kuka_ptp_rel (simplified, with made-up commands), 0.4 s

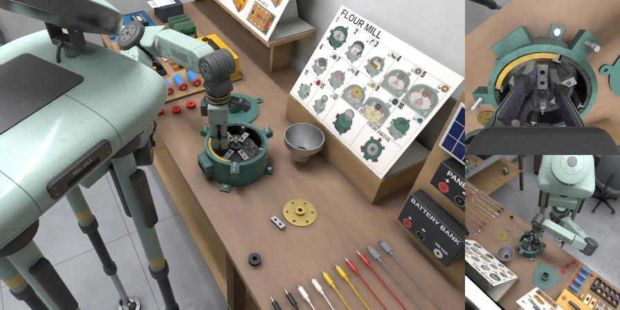R joints -40 103 57 142 56 99 -49, 428 -142 901, 0 0 -100, 86 51 0, 16. Torso joints 552. Base. Camera -224 -598 1651, 59 38 -71, 53 -85 0

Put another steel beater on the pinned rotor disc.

PTP_REL {A1 -0.07, A2 -0.35, A3 0.87, A4 0.55, A5 0.84, A6 -0.46, A7 -0.06}
GRIP(0.0)
